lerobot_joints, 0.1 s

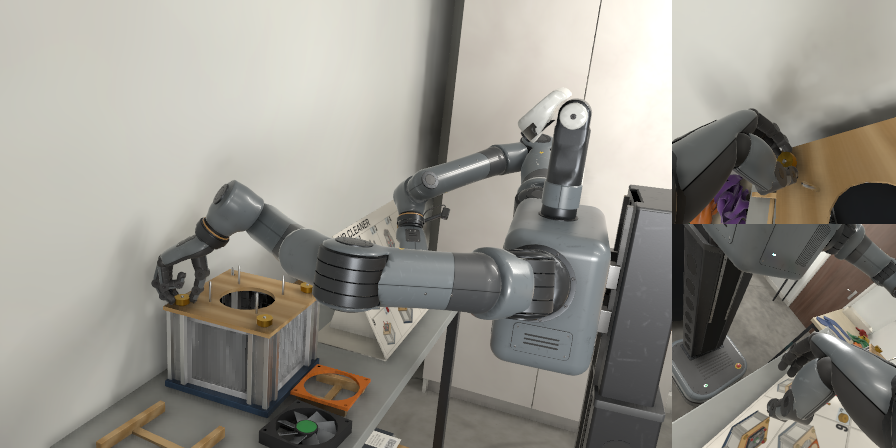R joints 89 107 -86 142 138 -62 -71, 336 -195 135, 0 0 -100, -34 94 0, 44, tips 17 16 123, 26 77 124, 6 77 124, -13 40 66. L joints 84 64 -78 96 62 -71 74, 702 215 194, 1 0 -100, -96 -30 0, 20, tips 18 -27 123, 25 -63 124, 6 -65 124, -13 -40 65. Torso joints 629. Base. Camera 62 1182 697, 32 -90 -29, -94 -35 6
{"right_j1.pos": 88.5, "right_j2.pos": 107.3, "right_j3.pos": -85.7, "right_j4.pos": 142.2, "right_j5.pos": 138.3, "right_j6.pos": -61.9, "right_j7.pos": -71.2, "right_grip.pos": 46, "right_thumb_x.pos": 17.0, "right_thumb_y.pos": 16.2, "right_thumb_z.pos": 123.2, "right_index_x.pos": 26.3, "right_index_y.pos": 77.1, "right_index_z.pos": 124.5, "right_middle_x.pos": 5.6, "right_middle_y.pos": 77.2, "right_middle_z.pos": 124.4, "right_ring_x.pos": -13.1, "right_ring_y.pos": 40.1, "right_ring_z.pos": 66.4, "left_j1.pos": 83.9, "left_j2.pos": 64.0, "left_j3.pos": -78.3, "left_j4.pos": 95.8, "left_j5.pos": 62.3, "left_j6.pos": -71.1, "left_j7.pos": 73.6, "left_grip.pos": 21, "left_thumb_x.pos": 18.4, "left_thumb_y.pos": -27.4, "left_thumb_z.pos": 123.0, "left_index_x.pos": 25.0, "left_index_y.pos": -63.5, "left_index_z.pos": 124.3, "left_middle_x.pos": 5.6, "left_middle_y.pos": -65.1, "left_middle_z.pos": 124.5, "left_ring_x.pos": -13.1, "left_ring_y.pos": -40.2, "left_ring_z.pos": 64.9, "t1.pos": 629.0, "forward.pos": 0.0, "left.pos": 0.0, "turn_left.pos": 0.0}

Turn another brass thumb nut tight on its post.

{"right_j1.pos": 88.5, "right_j2.pos": 107.3, "right_j3.pos": -85.7, "right_j4.pos": 142.1, "right_j5.pos": 138.3, "right_j6.pos": -61.9, "right_j7.pos": -71.3, "right_grip.pos": 47, "right_thumb_x.pos": 16.3, "right_thumb_y.pos": 16.3, "right_thumb_z.pos": 123.2, "right_index_x.pos": 26.5, "right_index_y.pos": 76.8, "right_index_z.pos": 124.5, "right_middle_x.pos": 5.6, "right_middle_y.pos": 77.3, "right_middle_z.pos": 124.4, "right_ring_x.pos": -13.3, "right_ring_y.pos": 40.2, "right_ring_z.pos": 65.8, "left_j1.pos": 82.6, "left_j2.pos": 67.2, "left_j3.pos": -77.0, "left_j4.pos": 96.1, "left_j5.pos": 68.3, "left_j6.pos": -61.2, "left_j7.pos": 55.3, "left_grip.pos": 4, "left_thumb_x.pos": 18.4, "left_thumb_y.pos": -49.4, "left_thumb_z.pos": 116.0, "left_index_x.pos": 24.0, "left_index_y.pos": -52.5, "left_index_z.pos": 120.3, "left_middle_x.pos": 5.6, "left_middle_y.pos": -52.1, "left_middle_z.pos": 119.5, "left_ring_x.pos": -13.1, "left_ring_y.pos": -40.2, "left_ring_z.pos": 61.9, "t1.pos": 629.1, "forward.pos": -0.1, "left.pos": 0.0, "turn_left.pos": 0.0}
